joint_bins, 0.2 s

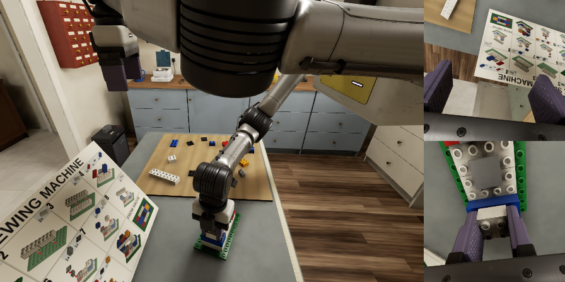R joints 37 -12 -64 68 28 -95 -2, 424 160 67, 0 0 -100, -92 40 0, 31. L joints 93 14 -78 70 88 -103 56, 614 49 442, 0 0 -100, 0 100 0, 94. Torso joints 480. Base. Camera 437 516 549, -3 -86 -50, -100 3 0

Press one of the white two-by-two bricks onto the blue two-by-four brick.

129 126 128 126 128 128 128 1 128 128 128 128 128 128 128 255 128 128 128 128
